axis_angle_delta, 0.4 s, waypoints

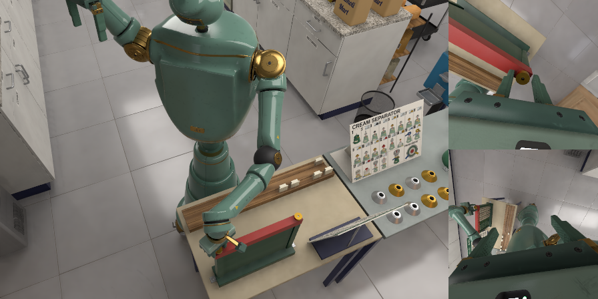R 284 -221 860, 15 -1 -99, -42 -91 -6, 110. L 564 215 300, 1 1 -100, 86 -51 0, 38. Base. Camera 944 350 1364, -58 -17 -79, -28 96 0

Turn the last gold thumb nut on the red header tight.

right position: 0.0 0.0 0.0
left position: 0.0 0.0 0.0; rotation: 0.00 0.01 1.00 16.0; gripper: 1.7
base: 0.0 0.0 0.0
